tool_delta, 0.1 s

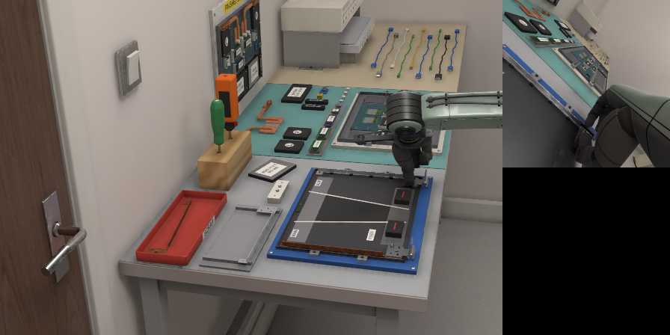R 320 746 1535, 17 98 10, 23 -14 96, 3, tips 22 40 129, 24 73 130, 8 52 90, -13 49 79. Base. Camera 753, -2 42 91, 100 5 0

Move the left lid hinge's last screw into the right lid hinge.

R499495491500500499501t500500500i500500500m500500500r500500500 B500500500
